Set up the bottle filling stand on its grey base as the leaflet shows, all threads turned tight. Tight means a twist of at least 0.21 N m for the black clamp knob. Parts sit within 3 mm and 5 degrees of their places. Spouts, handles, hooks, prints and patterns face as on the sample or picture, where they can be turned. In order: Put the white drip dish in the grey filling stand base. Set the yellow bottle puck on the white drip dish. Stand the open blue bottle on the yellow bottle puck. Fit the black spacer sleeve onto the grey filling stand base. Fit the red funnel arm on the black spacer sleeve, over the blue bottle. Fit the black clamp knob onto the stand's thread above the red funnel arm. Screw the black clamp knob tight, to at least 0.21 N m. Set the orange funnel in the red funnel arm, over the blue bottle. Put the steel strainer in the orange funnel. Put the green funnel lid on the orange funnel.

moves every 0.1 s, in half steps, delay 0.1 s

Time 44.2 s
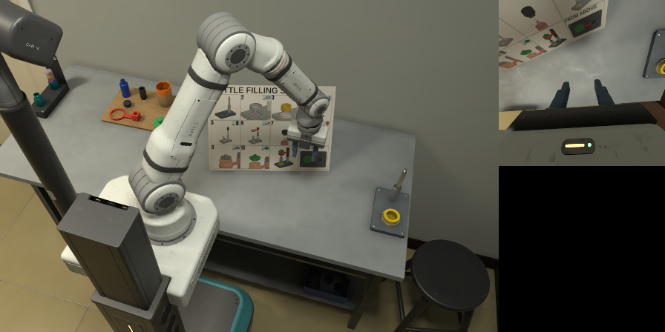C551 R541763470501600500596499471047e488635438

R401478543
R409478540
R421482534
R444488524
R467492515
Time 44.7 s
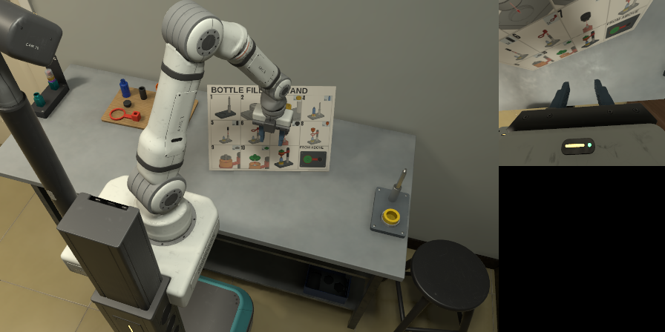C551 R517758480501600500596499471047e472629438

R486496507
hold
hold
hold
R482500505
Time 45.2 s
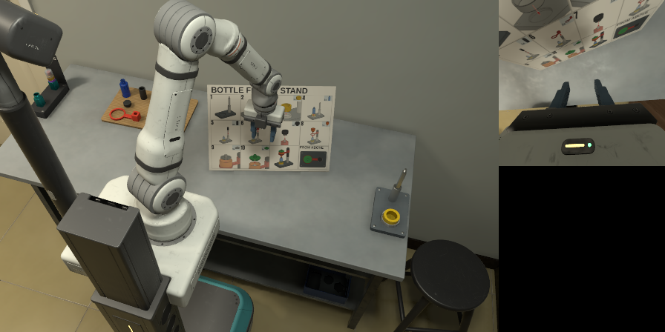C551 R513757482500600500596500471047e470628438

R459500511
R431500520
R411500526
R398500530
R390500530
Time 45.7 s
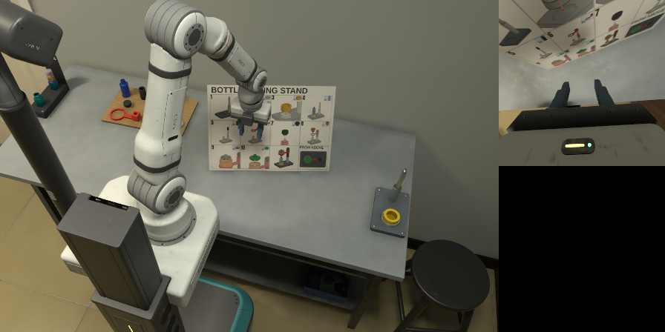C551 R501757486501600500596499471047e464627438

R389498532
R388498534
R389502536
R390504540499500503500
R393504545
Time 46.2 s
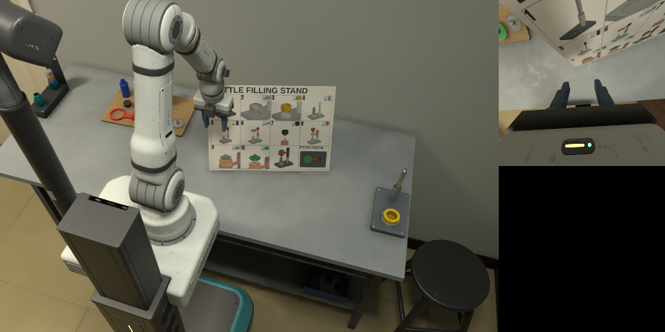C551 R473757494501600500596499471047e454626439

R396506553
R399510558
R404512565
R408516571
R412518576
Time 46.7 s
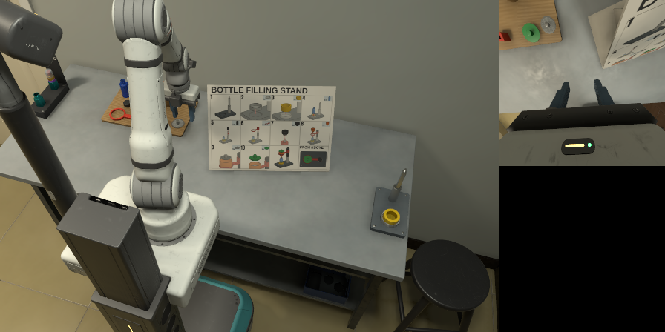C551 R447759508501600500596499471047e445629449

R418520582
R423520586
R427522588
R427522588
R428522587
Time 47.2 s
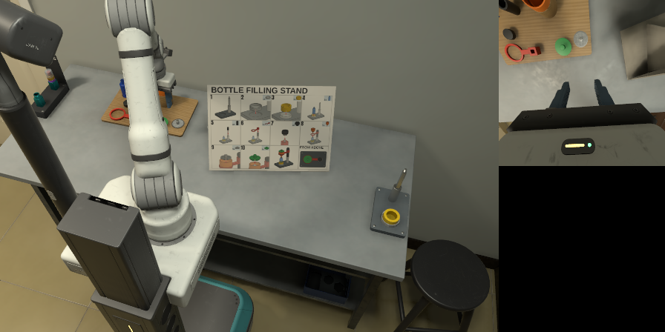C551 R427764528500600500596500471047e436637466

R429522589
R429522589
R428522587
R428522587
R428522587
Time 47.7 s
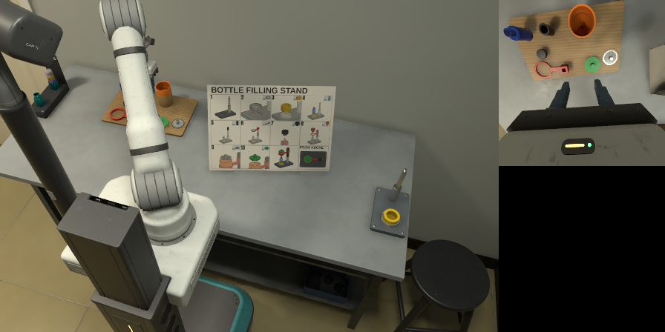C551 R409770551500600500596500471047e426652482

R429524589
R428522587
R430522586
R432522585
R441526573
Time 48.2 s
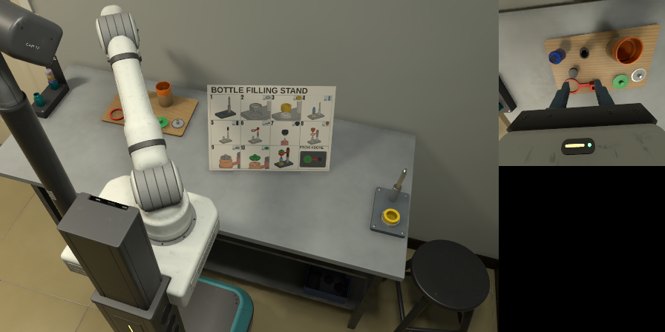C551 R391775573500600500596500471047e416673495

R451528560
R471528536
R487526516
R498518504
R498510501
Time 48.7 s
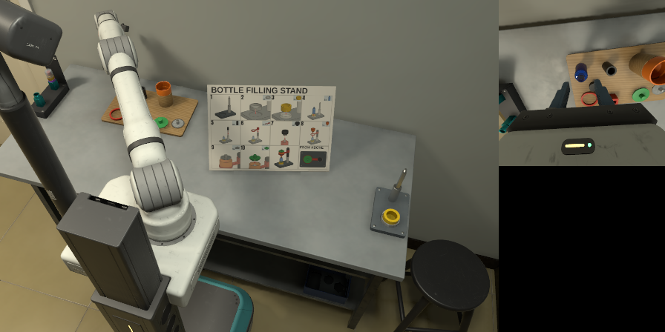C551 R380782586500600500596500471047e411695503

hold
hold
hold
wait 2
R501512502
R502526503
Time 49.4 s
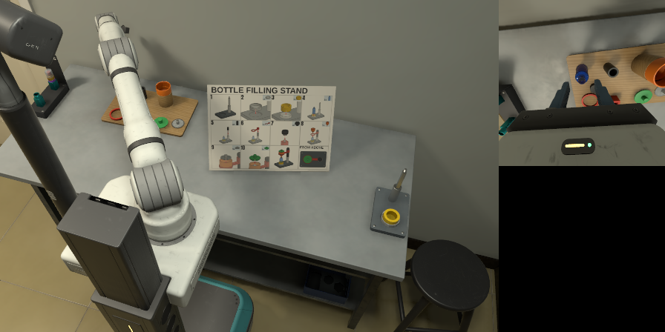C551 R380784586500600500596500471047e411696503

R503540501
R501544502
R500544500
R500540500
R500530500
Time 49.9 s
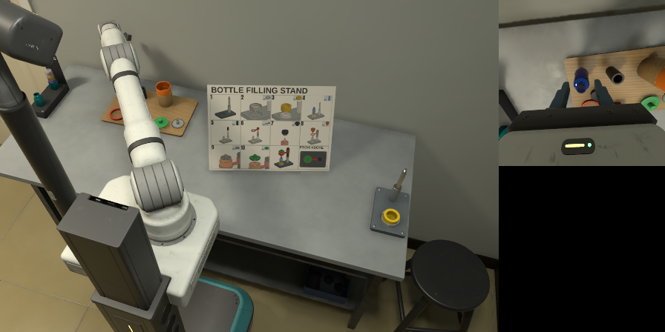C551 R380793586500600500596500471047e410702505

R499522498500500500479
R500512500
R500508500
hold
hold
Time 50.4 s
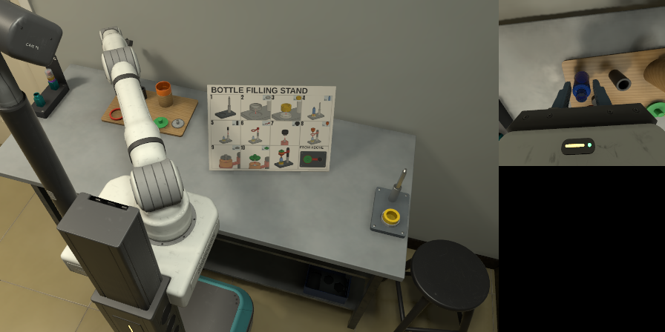C551 R380798587500600500596500471037e410705505

hold
hold
R500500500500500500492
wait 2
R501480497
R502460496500500500504
R513450484
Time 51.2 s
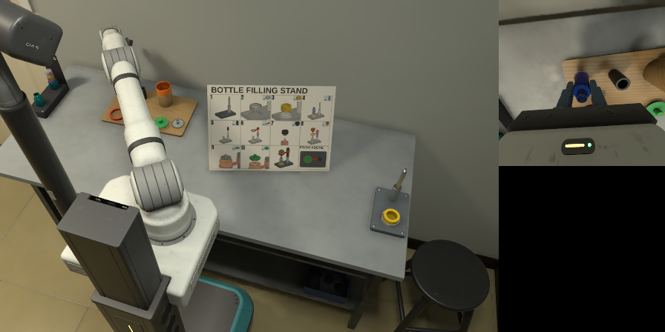C551 R380796586500600500596500471031e410705505

R531456467
R551458444
R570456421
R587450403
R598446391
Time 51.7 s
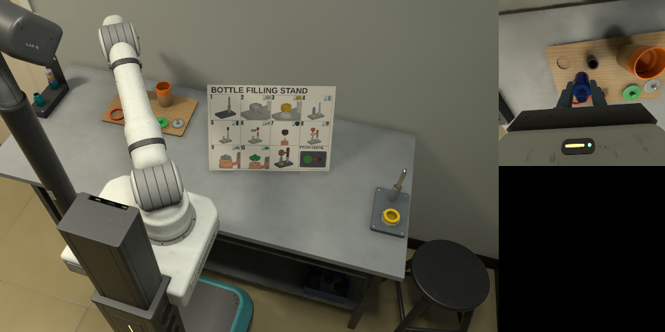C551 R392785573500600501596500471031e415681499

R603444385
R605444381
R605444384
R605444384
R605444384
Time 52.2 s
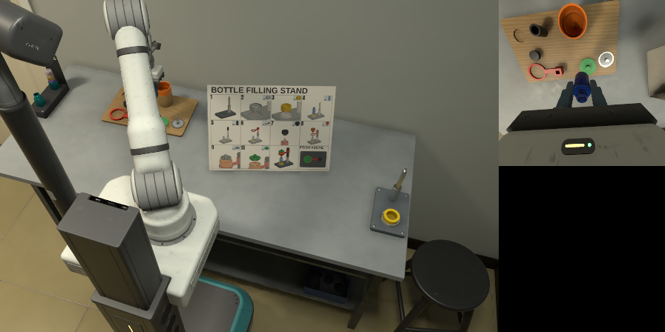C551 R418771544499600501596501471031e430650481

R605444384
R610448387
R615456391
R624466397
R633478403
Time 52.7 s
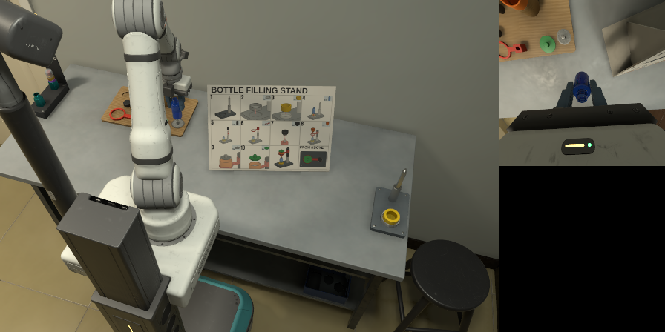C551 R445758516499600501596501471031e444632456

R641490412
R645500422
R651510430
R654518435
R655524437
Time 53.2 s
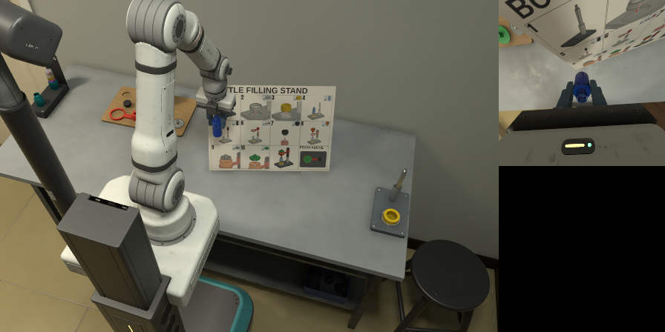C551 R481758494499600500596501471031e456627441

R654524439
R654524439
R657524440501500497500
R659526439
R656524438
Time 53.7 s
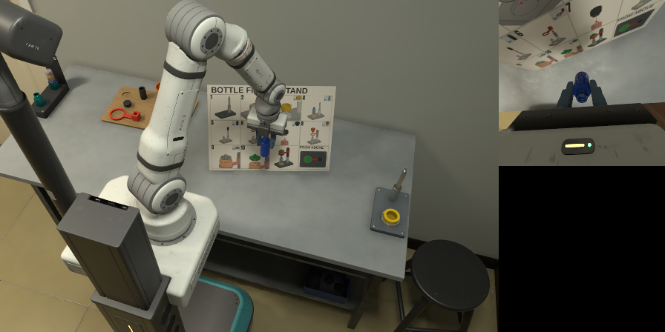C551 R519764479499600501596501471031e474631441

R656524438
R656524438
R658526437
R658526437
R656524438
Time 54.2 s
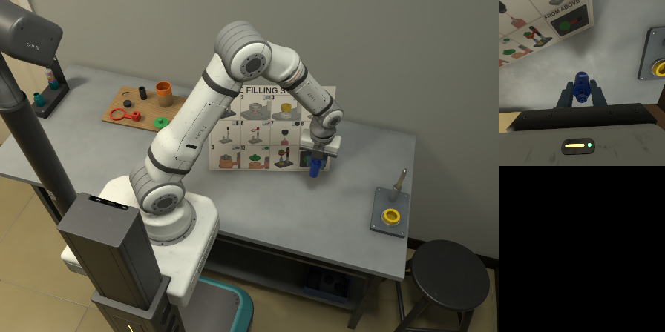C551 R557770463499600500596501471031e498641438

R656524438
R655526437
R655526437
R646524441
R633524447
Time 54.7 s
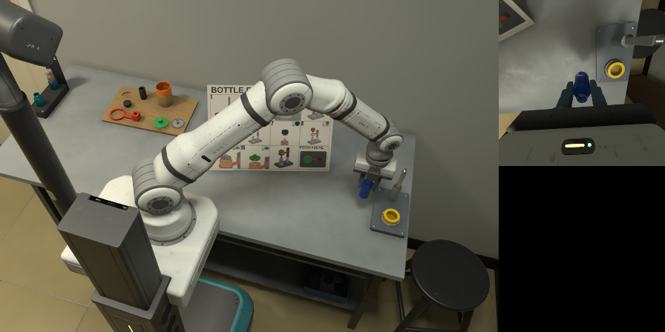C551 R595776447499600500596501471031e521659431

R605530458
R575538469
R540538485
R517534493
R504522499
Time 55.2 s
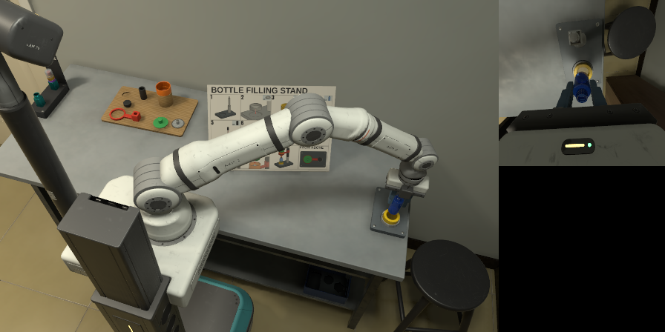C551 R615784439499600500596501471031e534679427

R502512499
R500506500
hold
hold
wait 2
R500502500
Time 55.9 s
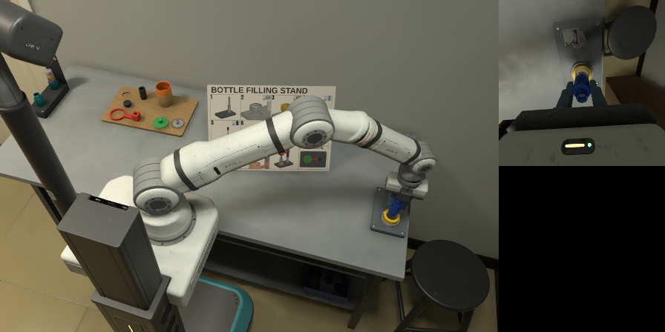C551 R615786439500600500596500471031e535681427

R501506502
R501510502
R500510500
R500510500
R500510500
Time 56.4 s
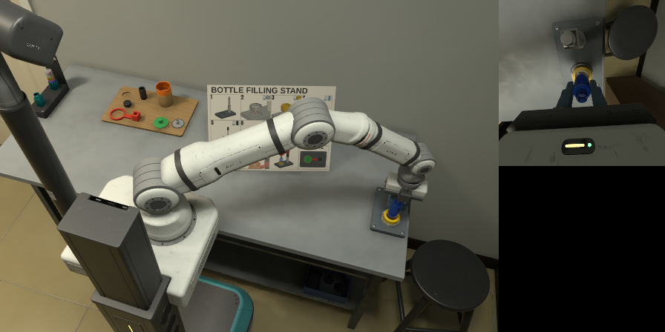C551 R615788439500600500596500471031e536682427

R500510500
R500510500
R500512500
R500512500
R500512500
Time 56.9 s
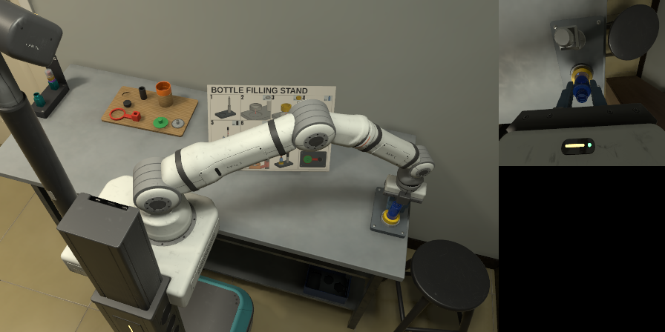C551 R615791439500600500596500471031e536684427

R500510500
R500510500
R500510500
R500510500
R500510500
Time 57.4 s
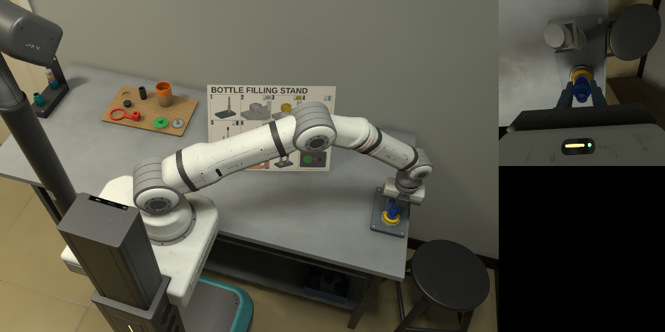C551 R615794439500600500596500471031e537686427

R500508500
hold
hold
R499504498500500500511
hold
hold
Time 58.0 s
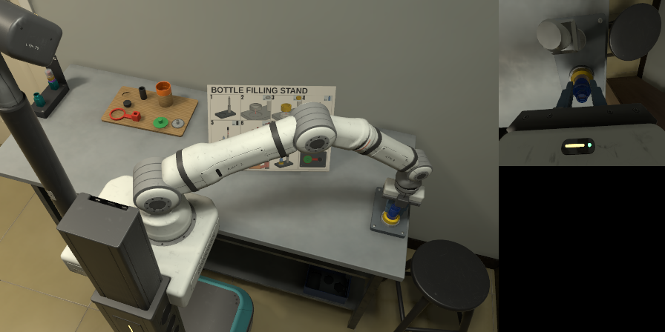C551 R615795439500600500596500471033e537686427

hold
R500488500
R500472500
R500448500
R498428501
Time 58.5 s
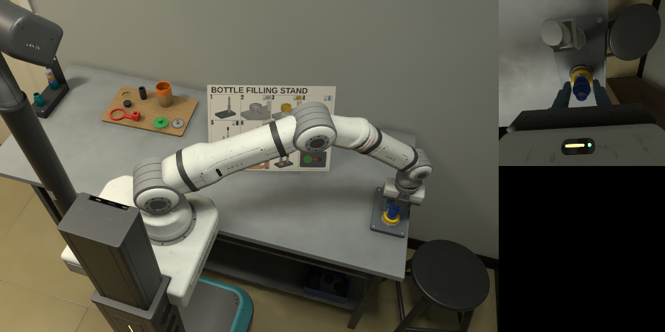C551 R615793439500600500596500471042e537685427

R489424505500500500497
R470436513500500500497
R446454524
R421472534
R404482540
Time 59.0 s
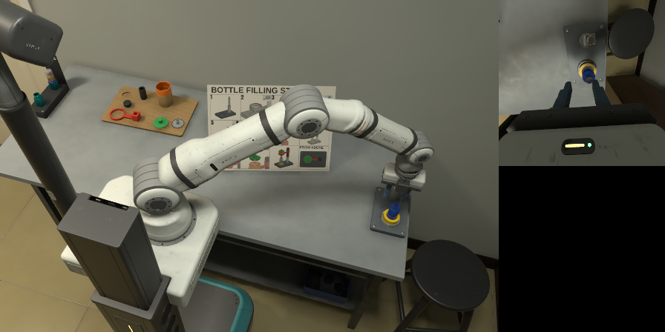C551 R609777442500600500596500471039e530671428

R396486543
R395484544
R394484543
R395484544
R395486544
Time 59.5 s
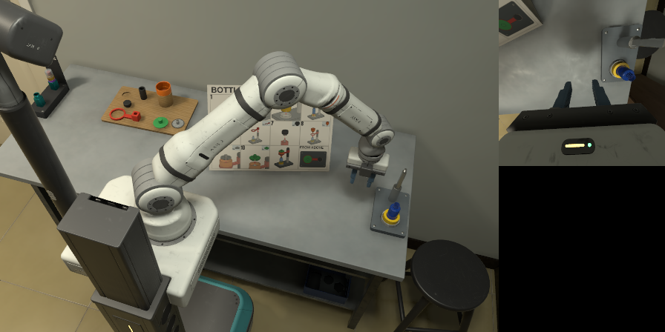C551 R584773452501600500596499471039e515654433

R395486544
R396484543
R396484543
R396484543
R395486544
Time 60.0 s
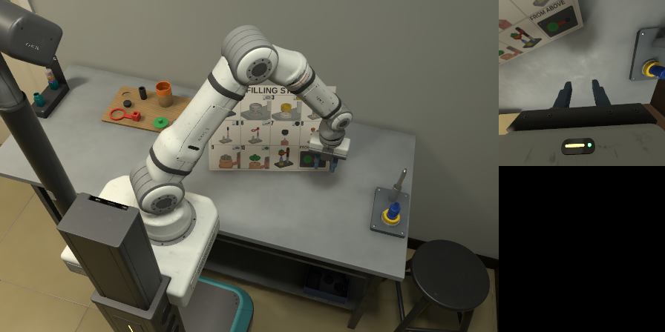C551 R557769464501600500596499471039e500642438

R395484544
R395484544
R395484544
R400486541
R408486538
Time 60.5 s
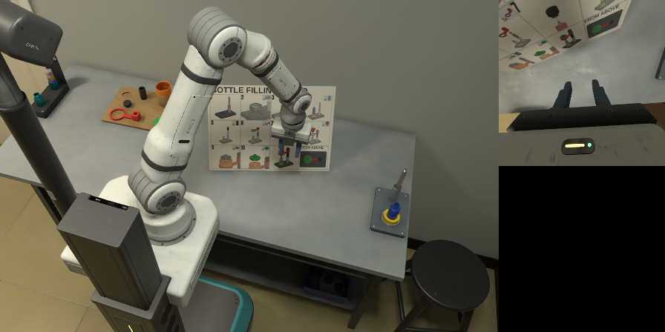C551 R530765475501600500596499471039e483634441

R425490531
R446492524
R468496514
R487498506
hold
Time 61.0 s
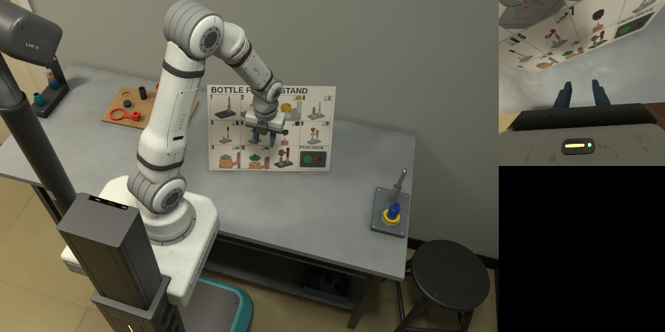C551 R513763482501600500596499471039e473630442

hold
hold
hold
R482500505
R460500512
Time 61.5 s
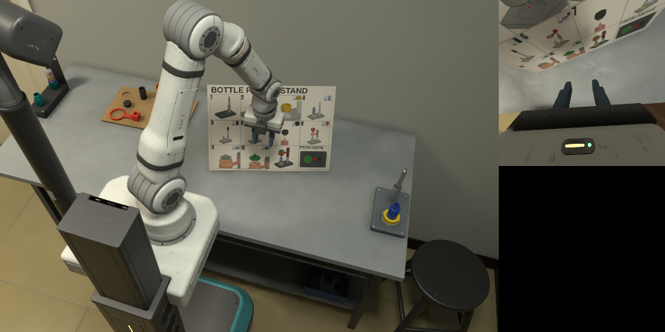C551 R513763482500600500596500471039e473630442

R430498521
R410498527
R395500530
R389500532
R387500533
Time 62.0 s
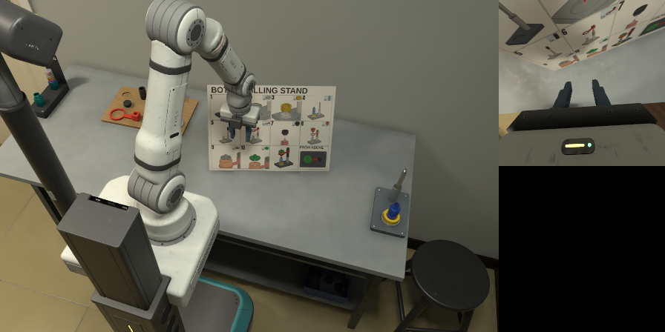C551 R492763488501600500596499471039e465629443

R386500531499500503500
R387500533
R387498533
R385500534
R386500535
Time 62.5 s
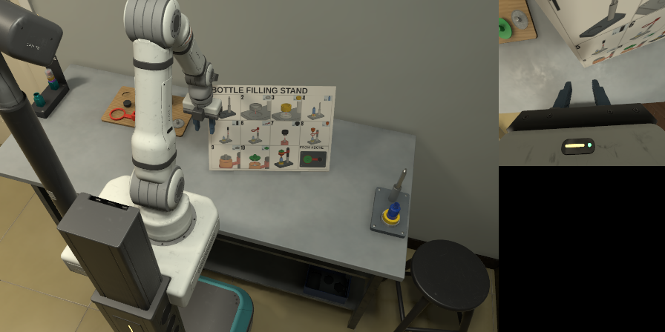C551 R464763497501600500596499471039e453628445

R390502540
R393504548
R397510558
R403514568
R413518578
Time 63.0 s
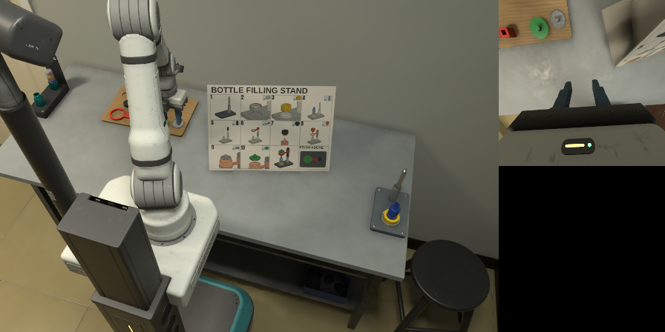C551 R437764509501600500596499471039e442630453

R421520587
R430524593
R441526598
R450528601
R454530603
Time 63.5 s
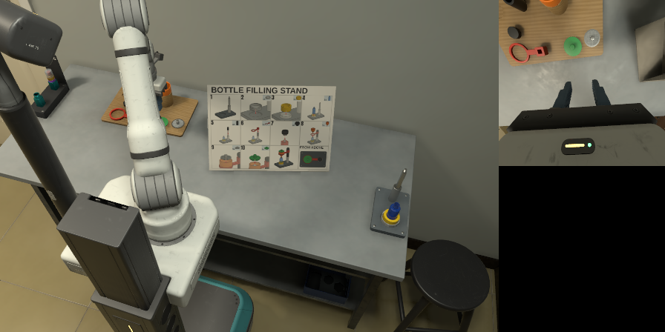C551 R419770531500600500596500471039e432640470

R457530604
R457530604
R458530606
R458532606
R457530604
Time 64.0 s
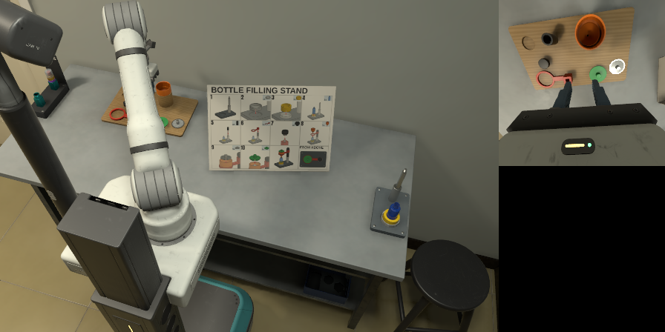C551 R408778558500600500596500471039e426658487

R459530600
R464532589
R471534572
R484532544
R493528519
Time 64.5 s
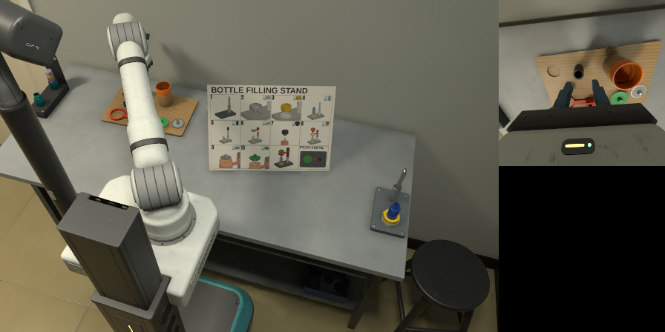C551 R399786580500600500596500471039e420681501

R499518506
R499510503
hold
hold
hold
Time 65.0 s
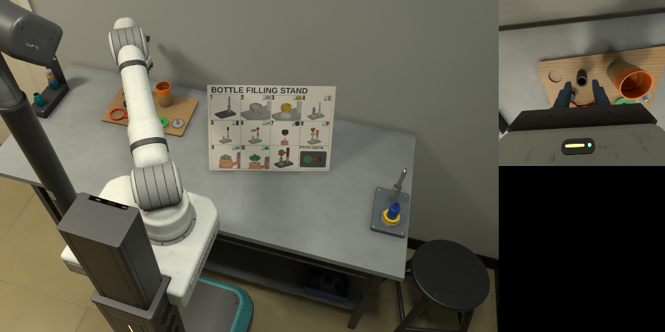C551 R399790582500600500596500471039e420686503

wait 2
R499514498
R498528497
R501538497
R500536500
R500530500
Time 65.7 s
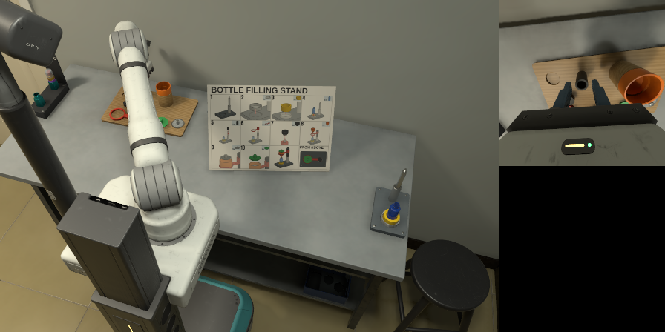C551 R398795581500600500596500471039e419689504

R500524500500500500481
R500514500
R500508500
hold
hold
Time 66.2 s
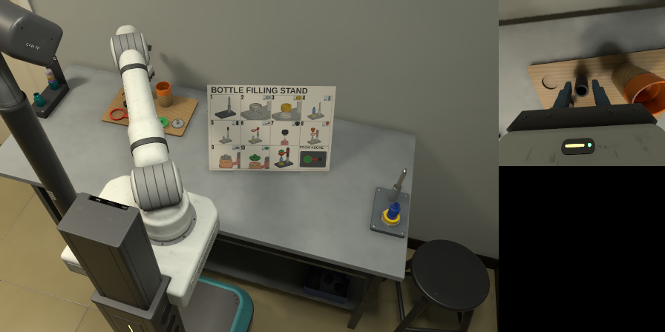C551 R398800581500600500596500471039e419693505

hold
hold
hold
hold
R502480499
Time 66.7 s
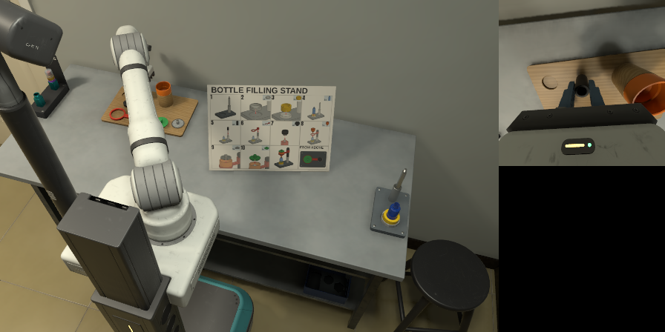C551 R398800581500600500596500471025e419693505

R501458497500500500492
R503438493
R509432484
R525440462500500500504
R541452436
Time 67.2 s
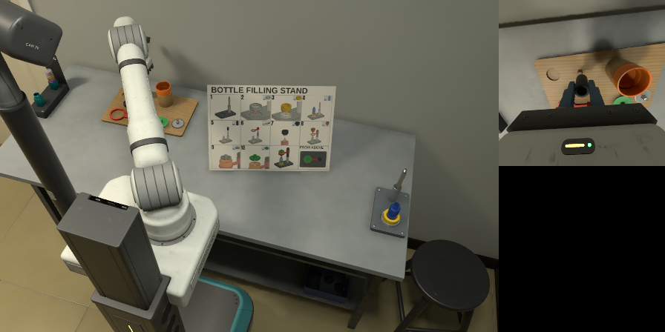C551 R400788579500600500596500471025e420684502

R558458408
R571454390
R576450377
R580448372
R580450372
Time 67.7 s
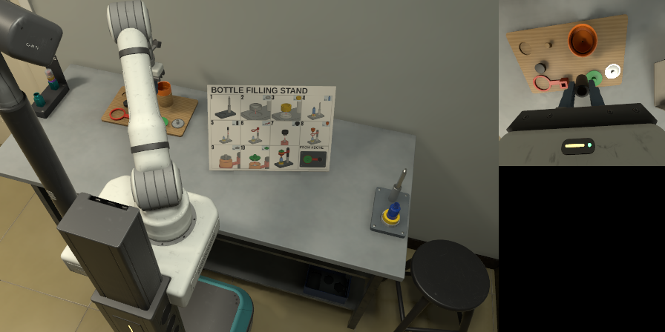C551 R416776554500600501596501471025e428658488

R581450373
R581450373
R583450372
R592452378
R602456386
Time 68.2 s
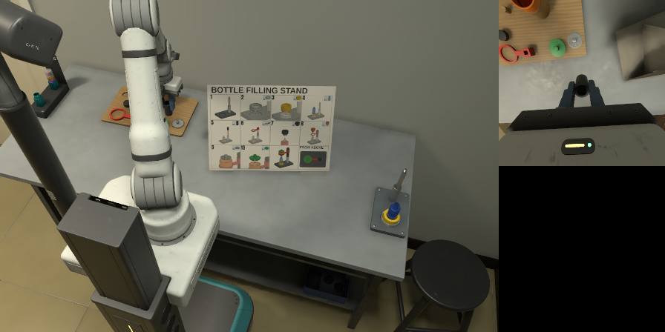C551 R436764521499600501596501471025e440636464

R617462397
R627468410
R638476426
R647482439
R653488452
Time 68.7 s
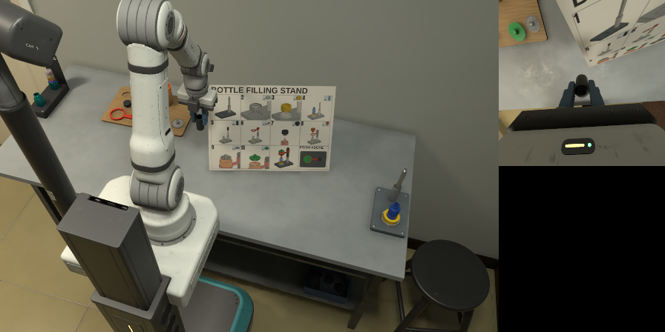C551 R467756497499600501596501471025e451626441

R658492459
R658494463
R660494465
R661494464
R661494464
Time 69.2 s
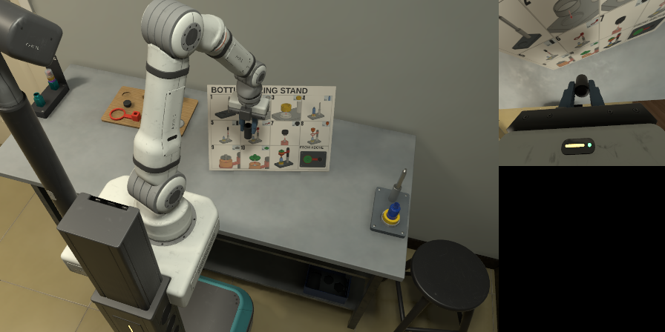C551 R505754487499600500596501471025e464627438

R660494462
R660494462
R660494462
R661494464
R661494464
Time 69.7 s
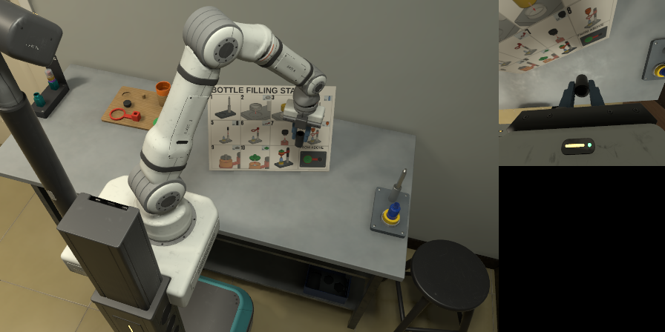C551 R544752477499600500596501471025e483633439

R660494462
R662494461
R662494461501500497500
R660496462
R657496462
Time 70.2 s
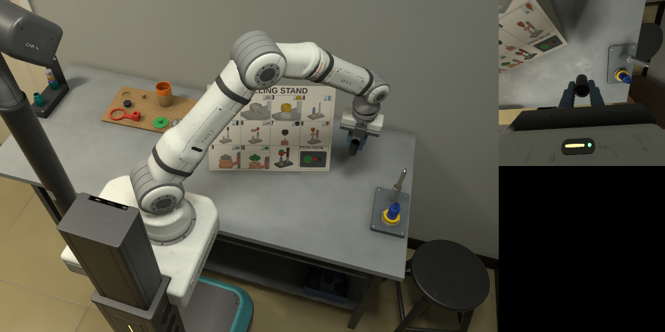C551 R584751467499600500596501471025e506646438

R648496466
R633498468
R606504475
R580510480
R547518490
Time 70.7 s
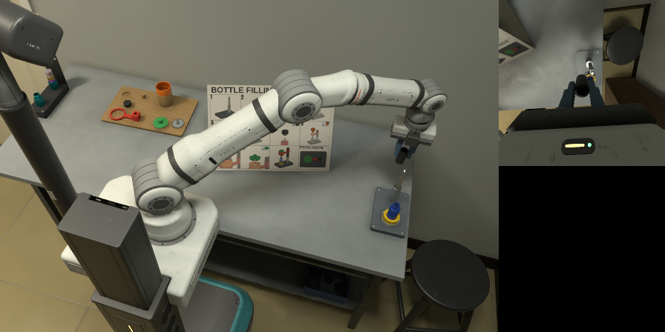C551 R616750459499600500596501471025e527670436

R521524495
R506518498
R502510499
hold
R500502500500498500500
